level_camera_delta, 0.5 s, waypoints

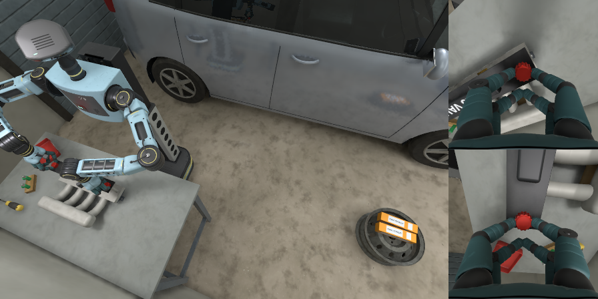R -958 974 469, 0 100 0, -24 0 -97, 20, tips 18 -17 130, 19 19 131, -19 5 126, -19 -7 127. L -645 975 336, -1 100 0, 63 0 -78, 21, tips 19 18 131, 19 -19 131, -19 -6 126, -19 6 126. Base. Camera 1950, -6 88 47, 100 6 0

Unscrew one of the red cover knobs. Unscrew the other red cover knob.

R501499486500422500505t500496500i500503500m500503500r500497500 L509499493500422500505t500504500i500497500m500497500r500503500 B500501500
